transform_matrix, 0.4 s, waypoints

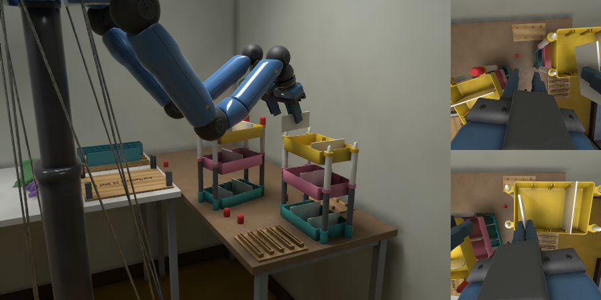R 636 -75 376, 41 8 -91, 19 -98 0, 7. L 638 66 380, 38 -10 -92, -26 -97 0, 30. Base. Camera -144 -1189 636, 40 88 -27, 91 -42 -1
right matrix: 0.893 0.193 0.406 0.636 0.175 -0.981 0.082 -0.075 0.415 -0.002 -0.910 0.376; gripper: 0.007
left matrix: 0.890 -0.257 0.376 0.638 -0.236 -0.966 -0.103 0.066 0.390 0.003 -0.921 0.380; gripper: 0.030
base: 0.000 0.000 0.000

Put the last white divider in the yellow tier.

right matrix: 0.914 -0.003 0.405 0.681 -0.001 -1.000 -0.005 -0.086 0.405 0.004 -0.914 0.362; gripper: 0.000
